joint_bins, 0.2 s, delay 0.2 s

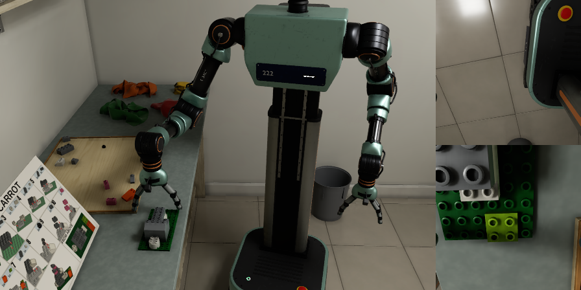R joints 8 23 94 24 -102 78, 457 -365 835, 0 1 -100, 24 -97 -1, 126, tips 0 -74 146, 12 74 147, -12 73 146. L joints -52 13 102 10 -50 93, 66 300 639, 0 0 -100, 0 -100 0, 126, tips 0 75 145, 12 -74 147, -12 -74 147. Torso joints 767. Base. Camera 1461 170 1681, -83 -27 -49, -29 96 -2

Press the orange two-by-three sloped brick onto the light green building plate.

127 136 127 137 124 87 206 128 130 128 128 125 128 128 125 128 128 128 128 128 128 128 255 128 128 128 128 128 128 128 128 128 128 128 128 128
